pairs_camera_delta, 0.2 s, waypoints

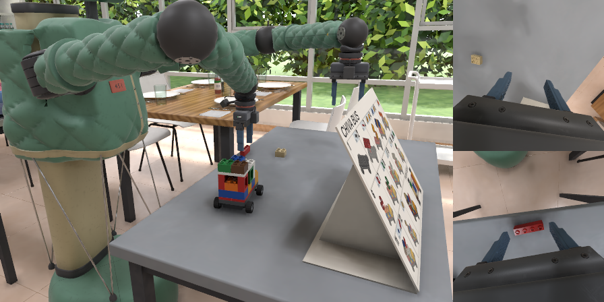R 65 -26 1237, 2 95 32, 37 -31 88, 82. L 383 -157 1135, 3 95 32, 94 8 -33, 67. Base. Camera 1154, -2 -95 -32

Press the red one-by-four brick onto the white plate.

R: position x=+0 y=+11 z=+4 | L: position x=+0 y=+0 z=+0 rotation rx=+0.1 ry=+0.0 rz=+0.0 | base forward=+0 left=+0 turn_left=+0.0
